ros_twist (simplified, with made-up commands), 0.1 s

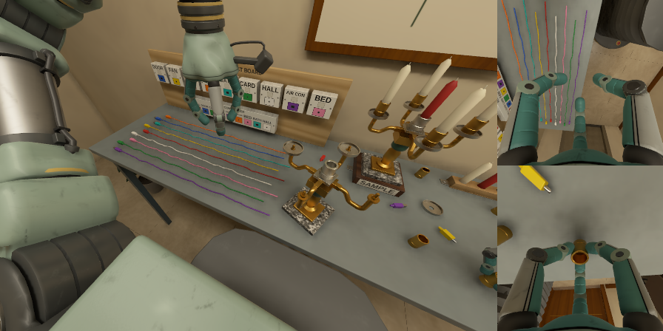R 408 -454 42, 0 0 -100, -58 -81 0, 21, tips 0 -19 147, 15 9 147, -16 9 147. L 343 223 309, 0 0 -100, -78 -63 0, 46, tips 0 31 146, 27 -15 146, -27 -16 147. Base. Camera 96 33 499, 61 30 -73, 44 -90 0

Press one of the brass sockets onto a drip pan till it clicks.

right_twist: {linear: {x: 0.002, y: 0.181, z: 0.136}, angular: {x: 0.00, y: 0.00, z: 0.00}}
right_gripper: {position: 0.006}
right_thumb: {thumb_x: 0.000, thumb_y: 0.006, thumb_z: -0.012}
right_index: {index_x: 0.000, index_y: 0.000, index_z: 0.000}
right_middle: {middle_x: 0.005, middle_y: -0.011, middle_z: -0.014}
left_twist: {linear: {x: 0.000, y: 0.000, z: 0.000}, angular: {x: 0.00, y: 0.00, z: 0.00}}
left_gripper: {position: 0.046}
left_thumb: {thumb_x: 0.000, thumb_y: 0.000, thumb_z: 0.000}
left_index: {index_x: 0.000, index_y: 0.000, index_z: 0.000}
left_middle: {middle_x: 0.000, middle_y: 0.000, middle_z: 0.000}
cmd_vel: {linear: {x: 0.000, y: 0.000}, angular: {z: 0.00}}
